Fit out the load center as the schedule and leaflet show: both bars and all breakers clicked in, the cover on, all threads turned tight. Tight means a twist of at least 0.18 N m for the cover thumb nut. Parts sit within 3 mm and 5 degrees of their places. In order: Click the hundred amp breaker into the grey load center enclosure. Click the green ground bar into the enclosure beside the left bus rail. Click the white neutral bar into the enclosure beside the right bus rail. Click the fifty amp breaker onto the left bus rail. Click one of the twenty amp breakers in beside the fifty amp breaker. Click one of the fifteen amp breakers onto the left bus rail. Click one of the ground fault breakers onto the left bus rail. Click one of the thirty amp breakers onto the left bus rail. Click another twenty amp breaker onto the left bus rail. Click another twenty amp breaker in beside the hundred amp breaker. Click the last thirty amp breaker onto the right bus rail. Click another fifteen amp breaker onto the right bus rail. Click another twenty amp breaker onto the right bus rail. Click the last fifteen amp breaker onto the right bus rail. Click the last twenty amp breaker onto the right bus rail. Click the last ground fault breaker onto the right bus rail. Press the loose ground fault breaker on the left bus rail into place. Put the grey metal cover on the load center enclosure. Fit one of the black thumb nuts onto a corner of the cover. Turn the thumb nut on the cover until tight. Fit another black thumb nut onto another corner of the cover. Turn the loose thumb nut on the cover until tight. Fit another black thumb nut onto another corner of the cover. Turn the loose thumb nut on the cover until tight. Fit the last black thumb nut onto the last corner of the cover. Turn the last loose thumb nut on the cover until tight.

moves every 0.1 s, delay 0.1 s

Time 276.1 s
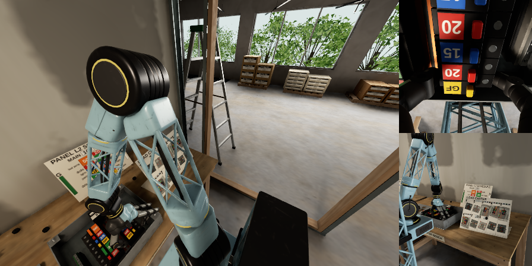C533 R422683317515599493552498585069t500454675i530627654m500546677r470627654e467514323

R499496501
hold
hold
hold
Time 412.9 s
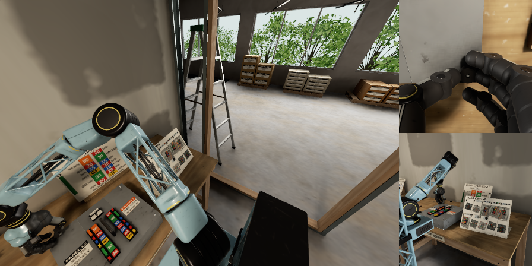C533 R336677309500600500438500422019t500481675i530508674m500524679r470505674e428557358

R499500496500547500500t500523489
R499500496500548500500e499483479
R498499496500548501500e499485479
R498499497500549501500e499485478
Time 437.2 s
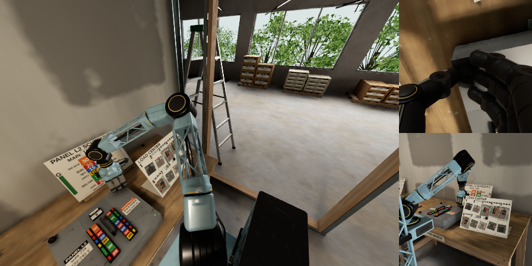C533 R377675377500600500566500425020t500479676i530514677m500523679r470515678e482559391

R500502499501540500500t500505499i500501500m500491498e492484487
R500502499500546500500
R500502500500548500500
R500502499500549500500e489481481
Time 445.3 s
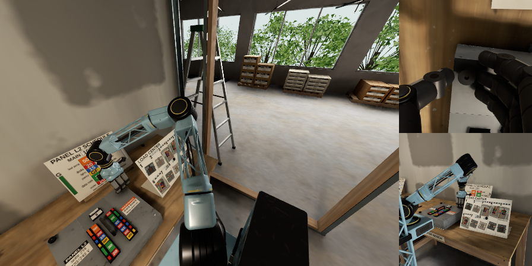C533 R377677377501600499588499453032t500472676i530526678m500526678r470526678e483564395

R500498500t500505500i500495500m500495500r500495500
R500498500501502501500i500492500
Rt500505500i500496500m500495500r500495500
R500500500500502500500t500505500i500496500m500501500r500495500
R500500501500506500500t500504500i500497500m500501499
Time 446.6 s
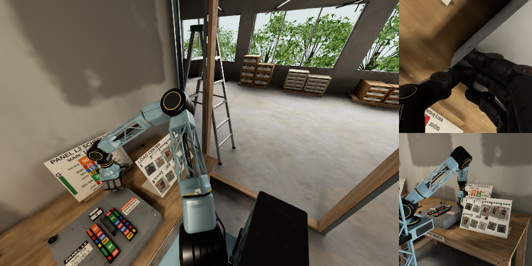C533 R377677377500600500513500401018t500481675i530510675m500523678r470510675e479552385

R501499498500549500500t500515494e489481479
R500499497501548499500t500513495i500501501m500486496r500501501
R500499497501548499500m500487496
R499499497500549500500t500512496i500502501r500502501e488483479
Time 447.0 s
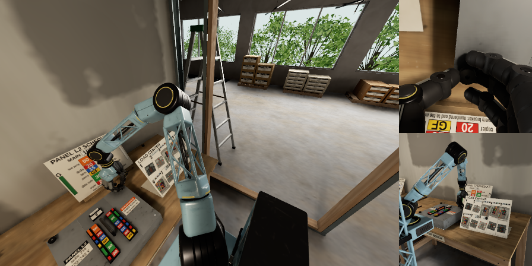C533 R378677377500600500446500416018t500481675i530509675m500523679r470510675e475544377

R499499498500550500500t500511495m500488496
R499500498500550500500t500511496i500502500m500490497r500502500
R499500498501550500500t500510496e487486477
R499499498501551500500i500502500
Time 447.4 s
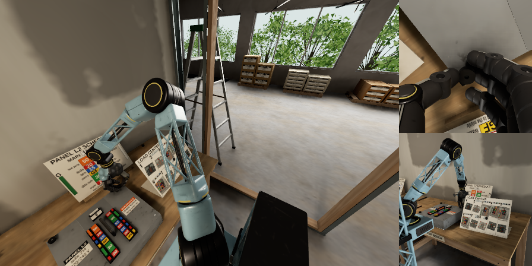C533 R378677377500600500404500471019t500480675i530511676m500522678r470512676e469537368

R499500498500551500500t500511496i500501500
R498499498500551500500t500512496m500489497
R498499498500551500500t500513495i500499500r500499500e487491480
R498500499500551500500t500514495i500498500m500488497
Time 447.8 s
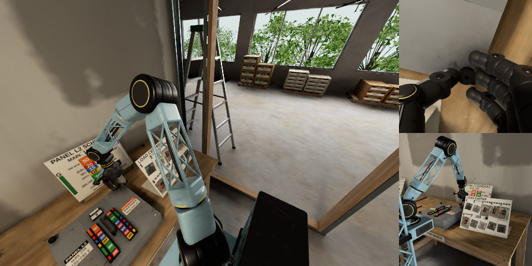C533 R378676377500600500409500541019t500480675i530512676m500522678r470513676e464532358

R498500499500551500500t500513495
R497499499501550500500t500512495i500499500
R497500500501550499500t500511496i500501500m500489496e487495482
R498500500500551500500t500510496r500501500
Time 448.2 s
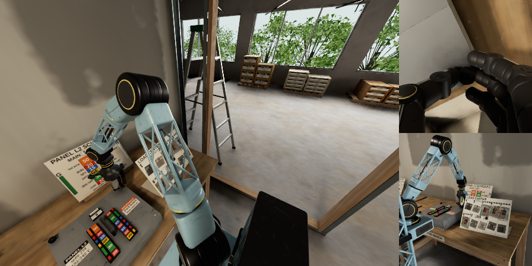C533 R378676376500600500459500591019t500480675i530511676m500522679r470512676e459529350

R498499501500551500500t500509497i500502501m500490497
R498499501500551500500r500502501
R498500501501551500500r500501501
R498500501501551500500e488497483
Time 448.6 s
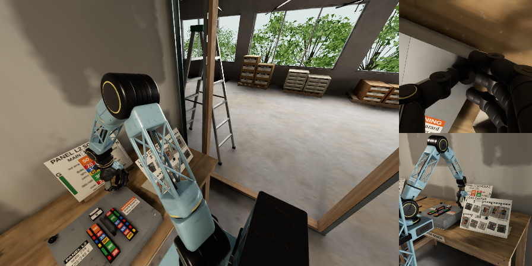C533 R378676376500600499530500595019t500480676i530512676m500522679r470513676e454527343

R498499501500551500500
R499500502500551500500i500499500m500489497r500499500
R499500501501551500500t500508497i500500499
R500500501501551499500i500501500m500490497r500501500
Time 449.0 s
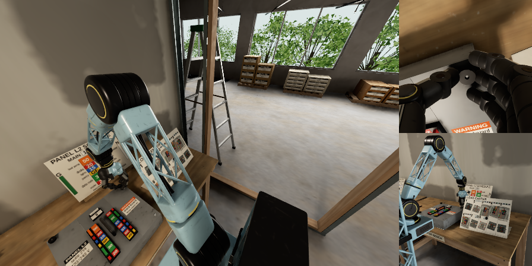C533 R377676376500600499586500551019t500480676i530513677m500522679r470513677e449526336

R500500501500550499500t500507498m500491497e489500485
R500500501500543500500t500506498m500490497
R501499501500525500500
Rt500507498
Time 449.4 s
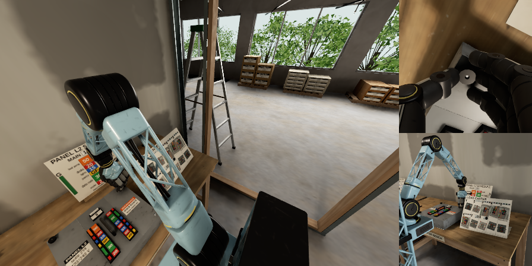C533 R377676376500600499599500484019t500480676i530513676m500523679r470514677e445526329

hold
hold
Rt500504498m500494498
Rt500501500m500499500
R500500500500499500500t500499500m500501500
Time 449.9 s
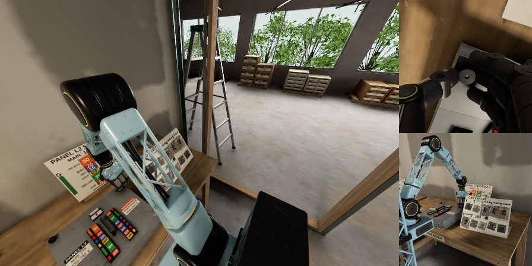C533 R377676376500600499597500477020t500479676i530513676m500523679r470514677e444526329

R500500500500497500500i500501500r500501500
R500500500500490500500t500499500i500502500m500501500r500502500
R500500500500480500500t500499500i500502500m500501500
R500500500500466500500t500496499i500505500m500504499r500505500
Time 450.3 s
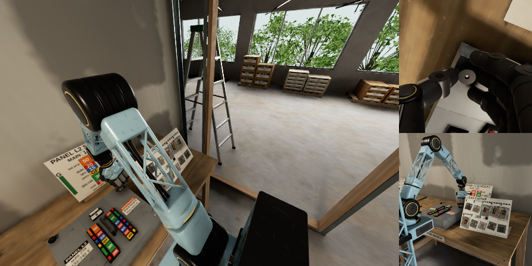C533 R377676377500600500599500487023t500478676i530514676m500524679r470515677e444526329

R500500500500455500500t500492499i500510501m500506499r500509501e512500516
R501500500500450501500t500494499i500510501m500504499r500509501
R501500500499450501500t500496500m500501500r500507501
R500500499499450500500i500504501m500498500
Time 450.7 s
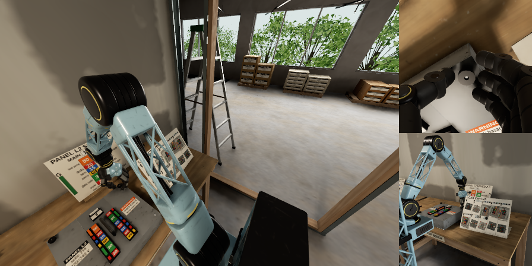C533 R377676376500600500588500548034t500472676i530524677m500529678r470523677e448526335

R500500499500450500500
R500500499500449500500e513502518
R501499500499449500500
R501499501499450500500r500501500
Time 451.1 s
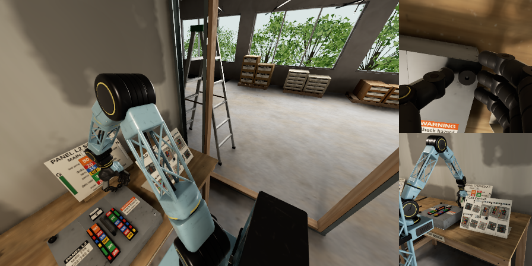C533 R377676376501600500534499594032t500471676i530526678m500527678r470526678e453527341

R501500500499450500500
R500500499499450501500
R500501500499450501500e514507521
R501500501500450500500
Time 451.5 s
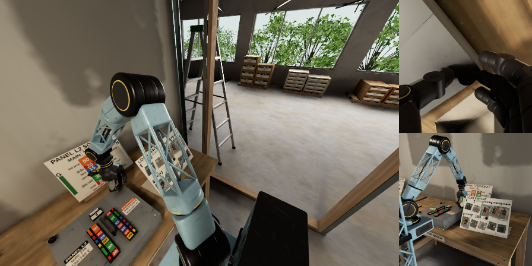C533 R377676376500600500464500593032t500471676i530526678m500527678r470526678e458528348

R501500501500449500500
R500500500499449500500e513509523
R500500501499450500500
R500500501500450500500e514511523
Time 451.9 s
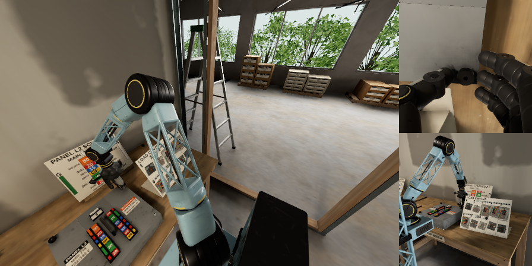C533 R378676376500600500411500545032t500471676i530526678m500527678r470527678e463531357

R500500500500450500500
R500500500499450500500
R500500501499450500500
R500501500500450500500e513516524
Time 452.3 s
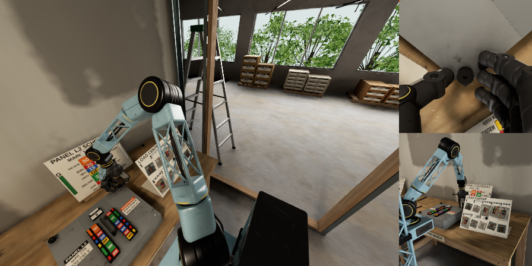C533 R378676377500600500403500476032t500471676i530526678m500527678r470527678e468536366

R500501500500450500500
R500500500499450500500
R499500500499450500500
R499500500500451500500e511519522
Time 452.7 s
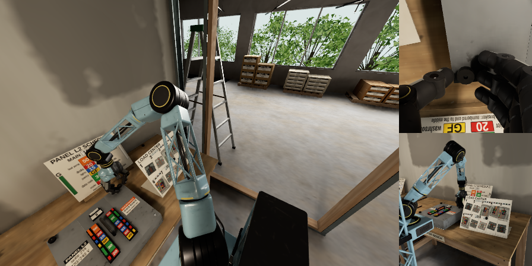C533 R378676377500600500443500418032t500471676i530526678m500527678r470527678e474543375

R500501500500452500500
R500500500500452500500
R499500499500452500500e510521520
R500500500500452500500
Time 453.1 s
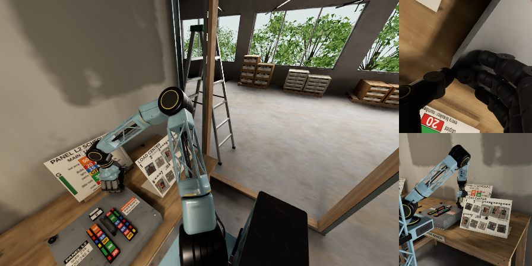C533 R377676377501600500509500400032t500471676i530526678m500527678r470527678e478550383

R500501501499453500500
R500500500499454500500
R499500499500454500500e507522516
R500500499500459500500
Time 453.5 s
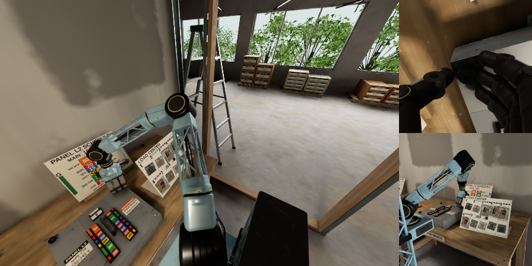C533 R377676377501600500569499427032t500471676i530526678m500527678r470527678e482559391

R500501500500476500500
hold
R500500499500499500500
hold
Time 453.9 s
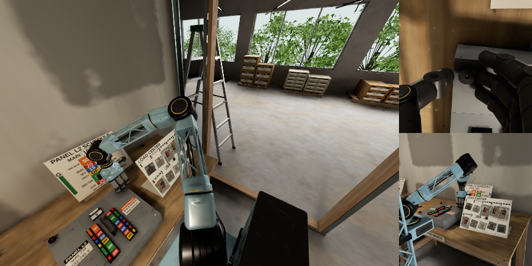C533 R377676377501600500587499451032t500471676i530526678m500527678r470527678e483564395

R500500500
Rt500502500i500497500m500497500r500498500
R500500500500501500500t500505500i500495500m500494500r500495500
Ri500495500
